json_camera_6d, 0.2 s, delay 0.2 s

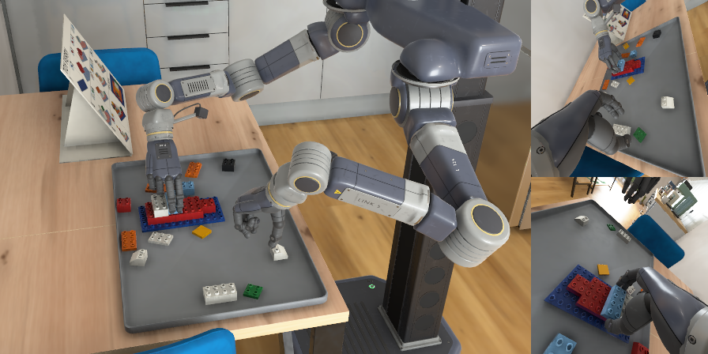R -214 49 1491, -2 84 54, 25 53 -81, 66, tips 15 6 124, 24 87 125, 7 87 125, -10 43 56, -22 42 51. L -8 112 1240, -2 84 54, 76 37 -54, 39, tips 15 -19 124, 24 -74 125, 6 -74 125, -10 -40 66, -22 -39 60. Base. Camera 907, 2 -84 -54
{"right": {"position": [-0.214, 0.049, 1.491], "rotation": [0.969, -0.115, 0.219, 0.246, 0.528, -0.813], "gripper": 0.066, "thumb": [0.015, 0.006, 0.124], "index": [0.024, 0.087, 0.125], "middle": [0.007, 0.087, 0.125], "ring": [-0.010, 0.043, 0.056], "little": [-0.022, 0.042, 0.051]}, "left": {"position": [-0.008, 0.112, 1.240], "rotation": [0.653, -0.395, 0.646, 0.757, 0.366, -0.541], "gripper": 0.039, "thumb": [0.015, -0.019, 0.124], "index": [0.024, -0.074, 0.125], "middle": [0.006, -0.074, 0.125], "ring": [-0.010, -0.040, 0.066], "little": [-0.022, -0.039, 0.060]}, "base": [0.000, 0.000, 0.000]}

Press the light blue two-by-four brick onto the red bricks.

{"right": {"position": [-0.213, 0.032, 1.480], "rotation": [0.969, -0.116, 0.219, 0.247, 0.528, -0.813], "gripper": 0.073, "thumb": [0.015, 0.003, 0.124], "index": [0.024, 0.090, 0.125], "middle": [0.007, 0.091, 0.125], "ring": [-0.010, 0.041, 0.062], "little": [-0.021, 0.040, 0.057]}, "left": {"position": [-0.008, 0.113, 1.240], "rotation": [0.653, -0.395, 0.647, 0.757, 0.366, -0.541], "gripper": 0.039, "thumb": [0.015, -0.019, 0.124], "index": [0.024, -0.074, 0.125], "middle": [0.006, -0.073, 0.125], "ring": [-0.010, -0.040, 0.066], "little": [-0.021, -0.039, 0.060]}, "base": [0.000, 0.000, 0.000]}
